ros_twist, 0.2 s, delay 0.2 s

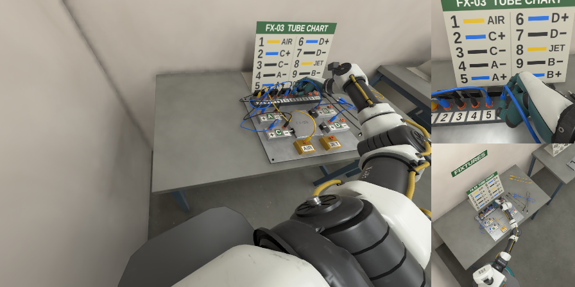R 493 -678 59, 37 49 -79, 82 -58 2, 2, tips 18 34 106, 19 58 107, 7 45 63, -10 43 56, -22 42 51. Base. Head -27 48. Camera 141 -41 487, 46 -30 -84, -45 -89 7

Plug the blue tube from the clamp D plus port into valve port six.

twist: {linear: {x: 0.000, y: 0.000, z: 0.000}, angular: {x: 0.00, y: 0.00, z: 0.00}}
gripper: {position: 0.000}
thumb: {thumb_x: 0.001, thumb_y: 0.016, thumb_z: -0.011}
index: {index_x: 0.001, index_y: -0.015, index_z: -0.014}
middle: {middle_x: 0.000, middle_y: 0.000, middle_z: 0.000}
ring: {ring_x: 0.000, ring_y: 0.000, ring_z: 0.000}
little: {little_x: 0.000, little_y: 0.000, little_z: 0.000}
cmd_vel: {linear: {x: 0.000, y: 0.000}, angular: {z: 0.00}}
head: {pan: 0.00, tilt: 0.00}
